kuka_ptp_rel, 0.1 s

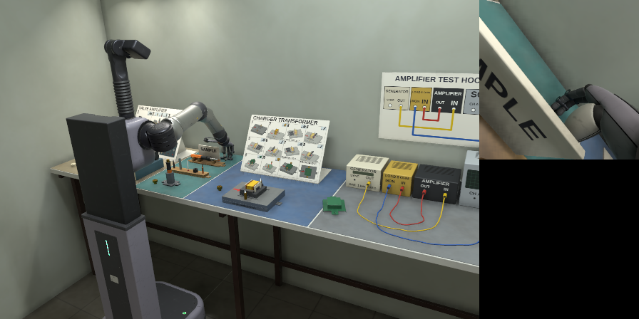R joints 103 -5 10 55 -38 -14 34, 677 -55 13, 0 1 -100, 100 7 0, 28, tips 13 19 105, 20 59 105, 5 59 105, -8 34 55. Torso joints 752. Base. Camera -1050 -1219 766, 79 50 -35, 51 -86 -6

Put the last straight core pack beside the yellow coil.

GRIP(22.6)
SET_thumb({thumb_x 0.1, thumb_y 5.0, thumb_z 0.0})
SET_index({index_x 0.0, index_y -4.8, index_z 0.0})
SET_middle({middle_x 0.5, middle_y -4.2, middle_z 0.0})
